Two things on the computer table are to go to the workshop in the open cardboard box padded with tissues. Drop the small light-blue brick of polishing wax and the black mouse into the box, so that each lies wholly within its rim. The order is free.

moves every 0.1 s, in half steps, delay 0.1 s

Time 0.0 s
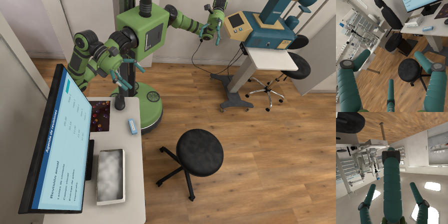C557 R491634360581535452536535587102e419679386 L579631447477528407410531531102e602677531

hold
R494512501498500500500
R486530503496500503500
R476554503493500503500
R468572502491500504500
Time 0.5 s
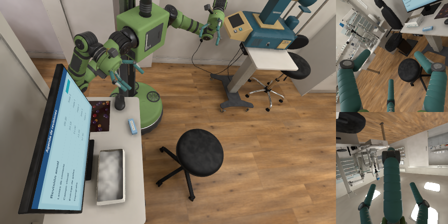C557 R490637360581535452536536586102e419682387 L579631447477528407410531531102e602677531

R468574504489500504500
R474564503491500506500
R484542503
hold
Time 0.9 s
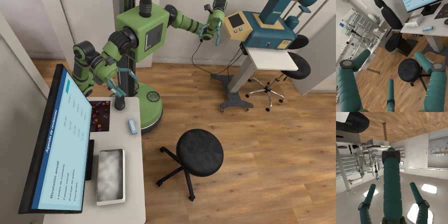C557 R485649361580534450535542584102e421696394 L579630447477528407410531531102e602677531

hold
R500502500
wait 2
R500496500 L500496500
R500488500e496488503 L500488500e500488500
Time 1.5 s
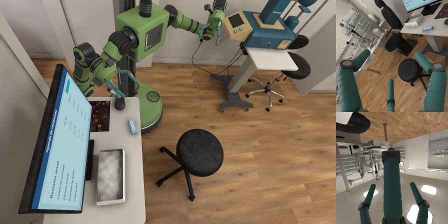C557 R484651361579534450535543584102e421699396 L579630447477528407410531531102e602677531

R500474500e496474503 L500474500e500474500
R500460500e499460504 L500460500e500460500
R498448500e500450500 L500448500e500450500
R500436500e499438494 L500438500e502440498
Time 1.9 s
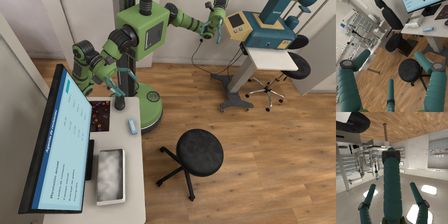C557 R484646361579534450535543584102e421692396 L579625447477528407410531531102e602671530

R500434500e498434492 L500434500e504436497
R500438500e499440494 L500440500e502440498
R500446500e500446500 L500446500e500446500
R500448500e500448502 L500448500e500448500
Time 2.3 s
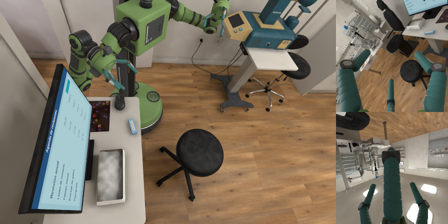C557 R484635361579534450534543584102e421681395 L579614447477528407410531531102e602660530

R500448500e500448502 L500448500e500448500
R500448500e500448502 L500448500e500448500
R500444500e500446500 L500446500e500446500
R500446500e500446502 L500446500e500446502
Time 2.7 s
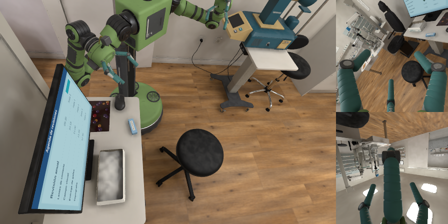C557 R484626361579534450534543584102e421674395 L579606447477528407410531531102e602653530

R500442500e500444500 L500442500e500442500
R500446500e500446500 L500444500e500444500
R500446500e500448500 L500446500e500446500
R500448500e500450502 L500450500e500448500
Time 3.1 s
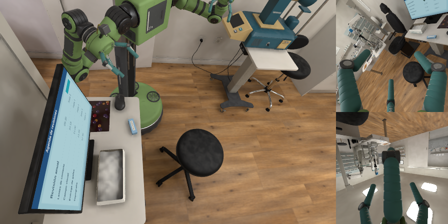C557 R484615361579534450534543584102e421662395 L579595447477528407410531531102e602641530

R500452500e501452504 L500452500e498452502
R500460500e502460510 L500460500e497458505
R500472500e502474508 L500472500e497470505
hold
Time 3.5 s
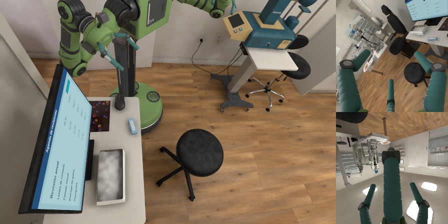C557 R484608361579534450535543584102e421656396 L579588446477528407410531531102e602634530

L500494500
hold
hold
hold
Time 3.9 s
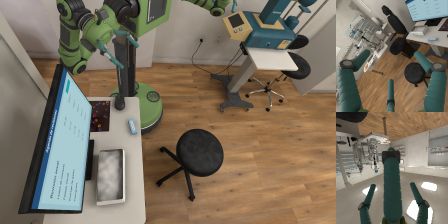C557 R484606361579534450535543584102e421654396 L579586447477528407410531531102e601632531

hold
hold
R507500503503498495500
R516502507508496490500
R525504513515492483500e502512510
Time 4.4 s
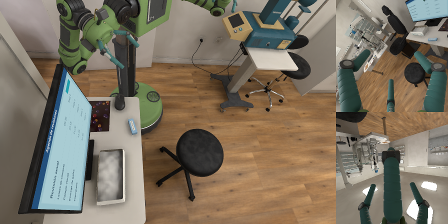C557 R485606361581533451535540585102e421655396 L579586447477528407410531531102e602632531

R534506518524490477500e501516514
R544506526533486469500e502522520
R551504533543482461500e507528523
R557502540552480455500e510534529
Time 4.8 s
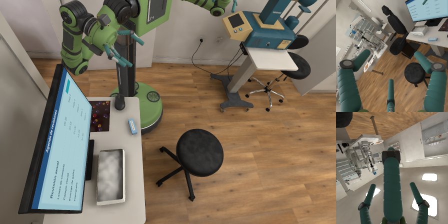C557 R492607365589526463533518593102e422658399 L579586447477528407410531531102e602632531

R559498543563478449500e510536533
R558490548574474443500e512540539
R552482549585472437500e513544544
R543474545599470432500e514546550
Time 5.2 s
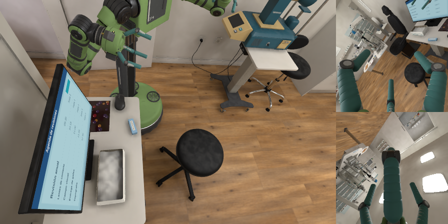C557 R503606373599506484517469593102e424665406 L579586446477528407410531531102e601632531

R532468537611466430500e515546556
R519462523622464425500e518546562
R505462505631460422500e522546569
R491468483639458418500e523546575
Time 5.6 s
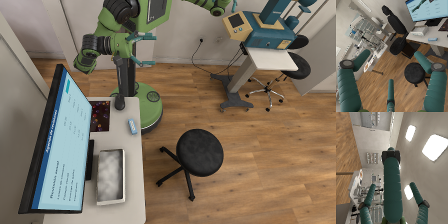C557 R507600378595468495474416548102e426673416 L579586446477528407410531531102e602632531

R478482459646456415500
R467504435652454411500
R461534416655452409500
R459570402657454404500
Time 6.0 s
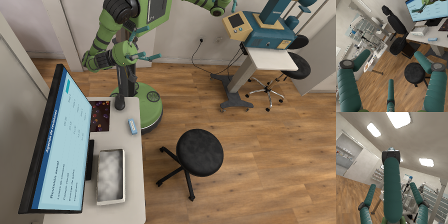C557 R502599369571435472430440460102e431680430 L579586447477528407410531531102e602632531

R460606398654460403500
R463638401650470402500
R470668416645478405500e534514583
R482692438639486408500e533508577
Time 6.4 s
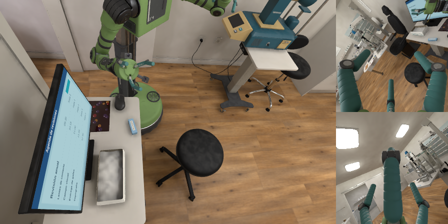C557 R496617354547444432433528431102e435683442 L579586446477528407410531531102e602632531

R493708465634492415500e530504572
R498708488624502427500e532502561
R492694500610512448500e533502545
R476670503592518472500e532504526
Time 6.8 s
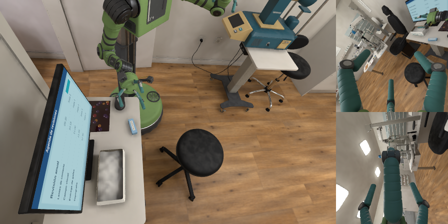C557 R494657347531498405471595488102e443684457 L579586447477528407410531531102e602632531

R466646503578518491500e531506510
R463630511569514501500e529506503
R472616522564510504500e529506501
R480606532558504505500e527506501
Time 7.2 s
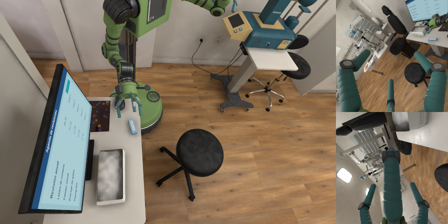C557 R489681349523538411475591533102e448685459 L579586446477528407410531531102e602632531

R489590539554500504500e524506499
R494578542547498501500e522504500
R498562541541498500500e520504500
R501552538535496499500e516502501
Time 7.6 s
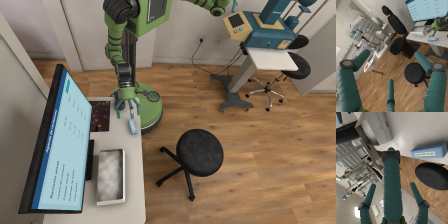C557 R487694355523561424474579556102e451686459 L579586447477528407410531531102e602632531

R503540534529496501500e512502500
R503530526520496500500e510502498
R501518518514496499500e506502499
R502510510e504502499
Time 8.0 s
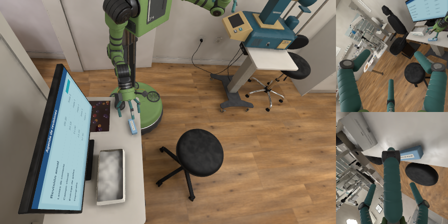C557 R488701361524572435473569567102e453686459 L579586447477528407410531531102e602632531

Re502500500 L500500500
hold
hold
R504522491500502500480
R507546482500502500474
